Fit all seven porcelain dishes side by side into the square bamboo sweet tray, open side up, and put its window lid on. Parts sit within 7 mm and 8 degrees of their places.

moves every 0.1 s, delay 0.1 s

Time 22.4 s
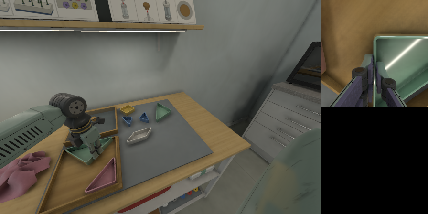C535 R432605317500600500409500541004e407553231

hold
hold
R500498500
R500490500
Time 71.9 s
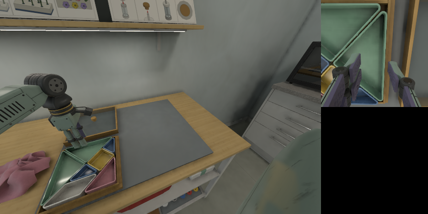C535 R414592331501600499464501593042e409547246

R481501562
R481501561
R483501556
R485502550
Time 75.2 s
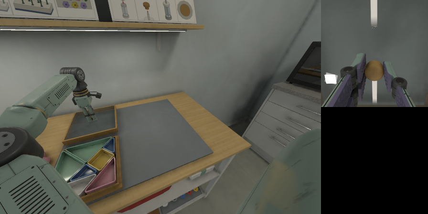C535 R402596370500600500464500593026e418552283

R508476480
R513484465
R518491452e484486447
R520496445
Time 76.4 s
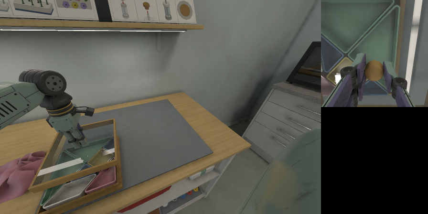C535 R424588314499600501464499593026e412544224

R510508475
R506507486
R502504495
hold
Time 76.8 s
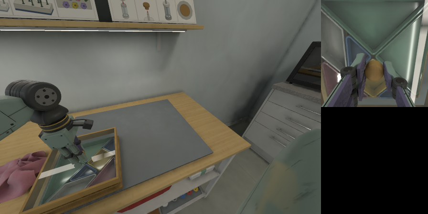C535 R427591305500600500464500593026e413546217

R500499500
hold
R500500500
R500502500
R501503500
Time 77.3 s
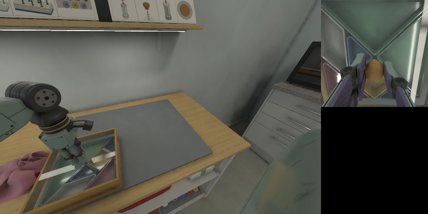C535 R427591305500600500464500593026e412546217

R501504500
R500505500
R500505499
R500505499
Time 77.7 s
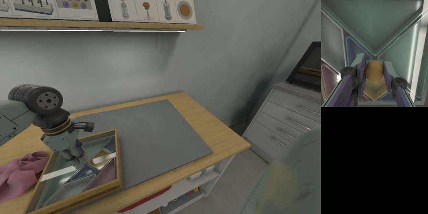C535 R427594305500600500464500593026e412547217

R500505500
R500505500
R500504500
R500504500
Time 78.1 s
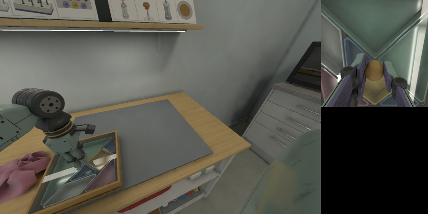C535 R427596305500600500464500593026e412548217

R500505500e501499499
R500505500
hold
hold
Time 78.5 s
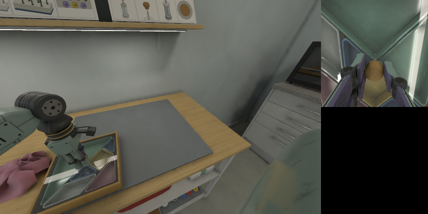C535 R427597305500600500464500593026e412548217

R500499500
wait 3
R500500500500500500530
hold
hold
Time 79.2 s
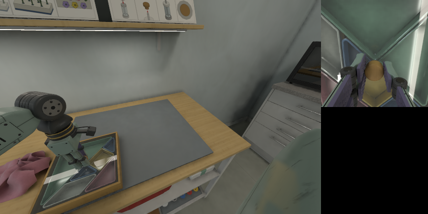C535 R427597305500600500464500593031e412548217

hold
hold
hold
hold
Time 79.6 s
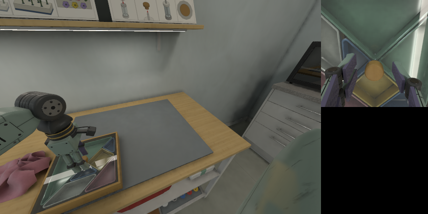C535 R427597305500600500464500593056e412548217

R500495500
R500488500
R501476499
R502467498
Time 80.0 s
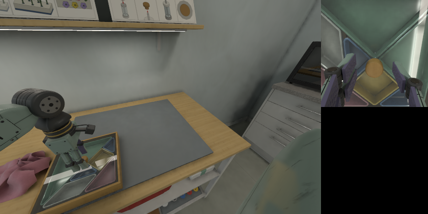C535 R427593305500600500464500593056e413546217

R505460495
R509459491
R512464488e506490497
R512471488e504495497
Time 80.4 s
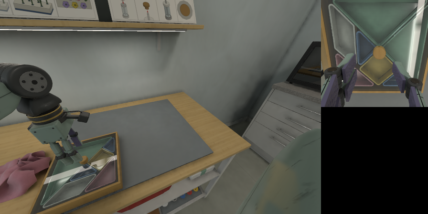C535 R431577302500600500464500593056e415540216

R509480490
R506488494
R503495497
R502498499500500500500
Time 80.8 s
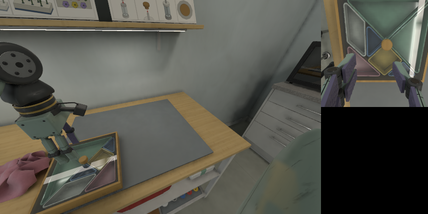C535 R434570299500600500464500593056e417539215

hold
R500500500
hold
hold
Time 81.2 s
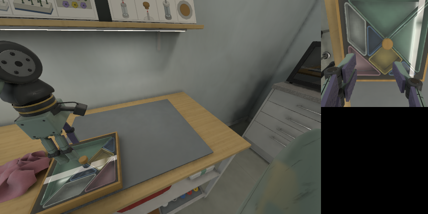C535 R434570299500600500464500593056e417539215

hold
hold
hold
hold
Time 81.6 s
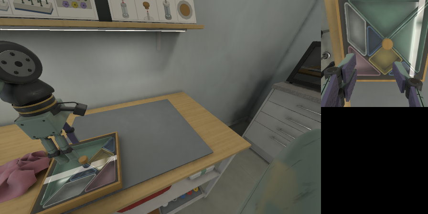C535 R434570299500600500464500593056e417539215

hold
hold
hold
hold
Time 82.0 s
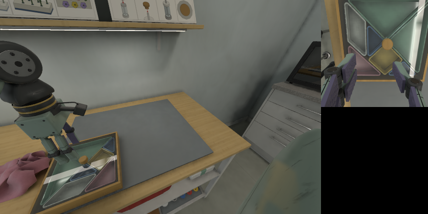C535 R434570299500600500464500593056e417539215

done
